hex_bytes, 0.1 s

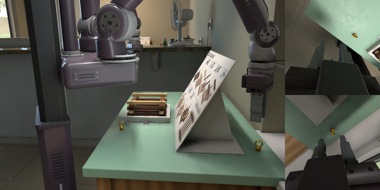R 322 230 641, 1 100 -1, 61 0 79, 36. L -48 166 1292, -1 100 -1, 35 0 -94, 36. Base. Camera 338, -1 25 97, 100 2 0

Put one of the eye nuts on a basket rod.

8098008008008008009E78008008008008008009E7800800800
